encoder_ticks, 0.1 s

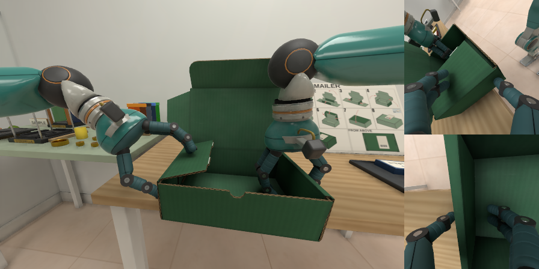R joints 89 52 -67 110 76 -97 -12, 452 -141 805, 2 -15 -99, 1 99 -15, 55, tips 0 -36 145, 12 36 146, -12 37 146. L joints 49 66 -31 120 103 -56 -5, 412 94 858, 0 -79 -61, -65 47 -60, 81, tips 0 49 145, 12 -50 147, -12 -49 146. Torso joints 410. Base. Head 7 16. Camera 190 11 987, 96 12 -27, 12 -99 0
3059,2639,1282,3305,2908,941,1907,55,0,-36,145,12,36,146,-12,37,146,2604,2799,1701,3410,3225,1410,1988,81,0,49,145,12,-50,147,-12,-49,146,410,0,0,2048,2126,2227

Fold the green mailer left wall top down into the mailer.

3054,2626,1264,3293,2892,940,1912,69,0,-36,145,12,55,148,-12,43,148,2733,2780,1614,3404,3141,1328,2107,65,0,36,145,12,-41,147,-12,-38,146,409,0,0,2048,2125,2226
